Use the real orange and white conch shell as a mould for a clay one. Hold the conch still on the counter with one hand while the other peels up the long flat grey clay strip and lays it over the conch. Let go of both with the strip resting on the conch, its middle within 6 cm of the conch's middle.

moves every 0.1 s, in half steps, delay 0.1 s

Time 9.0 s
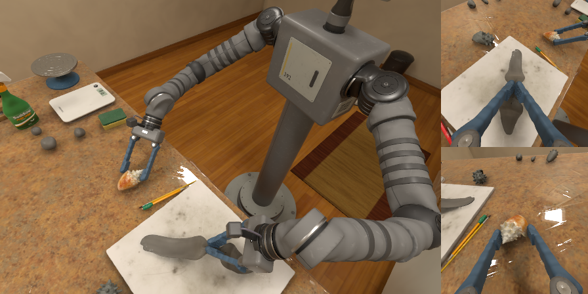C550 R441672356472562427407500536060e484653481 L505645293437577515523500597000e623624300

L493444501
L496468500
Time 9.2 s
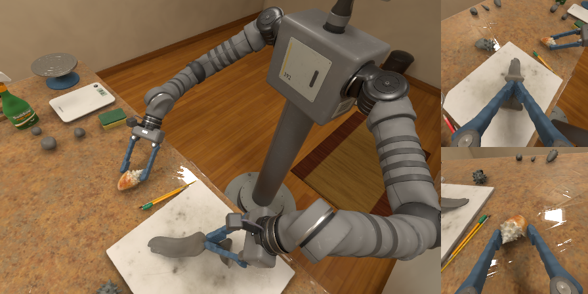C550 R441672356472562427407500536060e484653481 L505637293437577515523500597000e621620299

hold
L500496500
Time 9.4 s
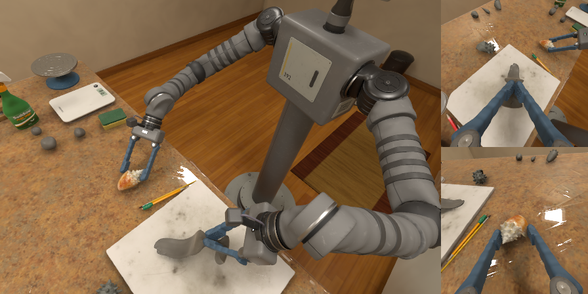C550 R441672356472562427407500536060e484653481 L504634293437577515523500597000e619618299

hold
hold
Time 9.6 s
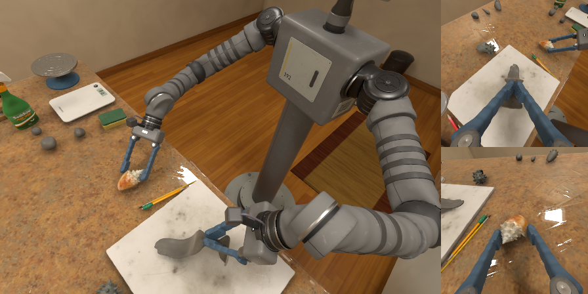C550 R441672356472562427407500536060e484653481 L504633293437577515523500597000e619618299

L496486505
L486468511501500503500
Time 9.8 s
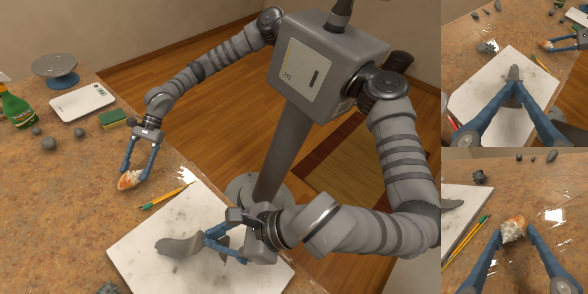C550 R441672356472562427407500536060e484653481 L504633293437577515523500597000e619618299

L472436520502502505500
L462410528503502508500
